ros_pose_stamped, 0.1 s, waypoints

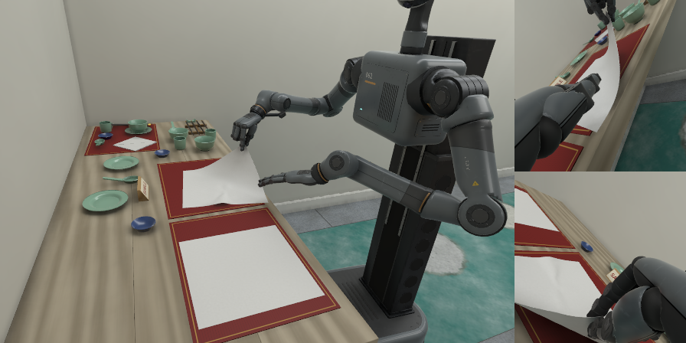R 499 -248 896, 25 16 -95, 81 51 30, 0, tips 16 40 124, 24 52 125, 6 44 75, -13 40 67. L 399 15 809, 18 -16 -97, -74 62 -24, 27, tips 58 -103 74, 33 -141 99, 6 -153 102, -22 -144 97. Base. Camera 760 849 1319, -26 -87 -42, -96 26 5
right_pose: {position: {x: 0.4986, y: -0.2478, z: 0.8959}, orientation: {x: 0.476, y: 0.867, z: 0.133, w: 0.072}}
right_gripper: {position: 0.0000}
right_thumb: {thumb_x: 0.0158, thumb_y: 0.0399, thumb_z: 0.1244}
right_index: {index_x: 0.0239, index_y: 0.0518, index_z: 0.1250}
right_middle: {middle_x: 0.0056, middle_y: 0.0437, middle_z: 0.0748}
right_ring: {ring_x: -0.0131, ring_y: 0.0402, ring_z: 0.0666}
left_pose: {position: {x: 0.3987, y: 0.0151, z: 0.8091}, orientation: {x: -0.419, y: 0.900, z: -0.111, w: 0.049}}
left_gripper: {position: 0.0271}
left_thumb: {thumb_x: 0.0579, thumb_y: -0.1032, thumb_z: 0.0737}
left_index: {index_x: 0.0330, index_y: -0.1406, index_z: 0.0994}
left_middle: {middle_x: 0.0056, middle_y: -0.1529, middle_z: 0.1016}
left_ring: {ring_x: -0.0218, ring_y: -0.1437, ring_z: 0.0967}
base: {forward: 0.0000, left: 0.0000, turn_left: 0.000}

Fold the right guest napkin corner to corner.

right_pose: {position: {x: 0.5317, y: -0.2271, z: 0.9304}, orientation: {x: 0.486, y: 0.868, z: 0.089, w: 0.049}}
right_gripper: {position: 0.0002}
right_thumb: {thumb_x: 0.0179, thumb_y: 0.0531, thumb_z: 0.1200}
right_index: {index_x: 0.0229, index_y: 0.0388, index_z: 0.1200}
right_middle: {middle_x: 0.0056, middle_y: 0.0437, middle_z: 0.0719}
right_ring: {ring_x: -0.0131, ring_y: 0.0402, ring_z: 0.0637}
left_pose: {position: {x: 0.3993, y: 0.0148, z: 0.8091}, orientation: {x: -0.419, y: 0.900, z: -0.111, w: 0.049}}
left_thumb: {thumb_x: 0.0580, thumb_y: -0.1032, thumb_z: 0.0736}
left_index: {index_x: 0.0334, index_y: -0.1437, index_z: 0.0947}
left_middle: {middle_x: 0.0056, middle_y: -0.1527, middle_z: 0.1019}
left_ring: {ring_x: -0.0223, ring_y: -0.1442, ring_z: 0.0973}
base: {forward: -0.0002, left: 0.0000, turn_left: 0.001}
